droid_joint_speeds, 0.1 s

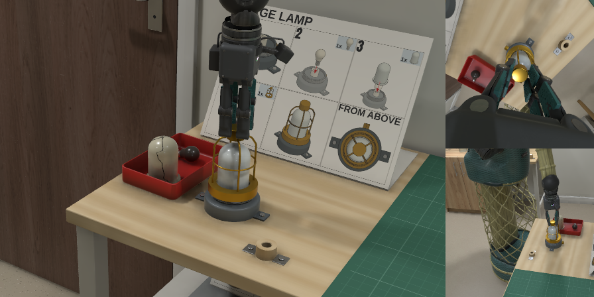R joints 137 1 -16 117 -154 24 -166, 641 -357 167, 1 0 -100, -77 -63 -1, 29. Torso joints 718. Camera -117 -1219 678, 58 69 -44, 78 -63 5

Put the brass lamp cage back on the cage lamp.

[-0.08, -0.27, -0.19, 0.00, 0.72, 0.14, 1.02, 0.79, 0.000]
